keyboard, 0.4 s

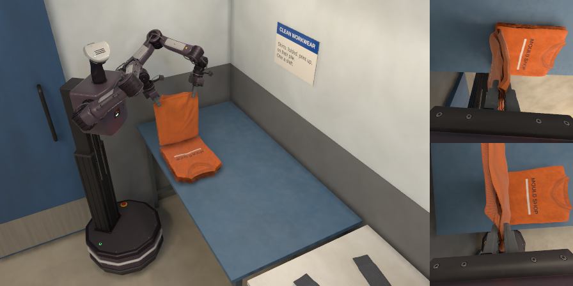R -340 1075 1885, 30 94 17, 45 2 -89, 8. L -146 1075 1985, -26 94 -23, 45 -9 -89, 8. Base. Camera 2237, -1 58 81, 100 1 0

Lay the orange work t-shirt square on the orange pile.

R> d6 f6 s9 x4 L> d5 f7 s9 x3
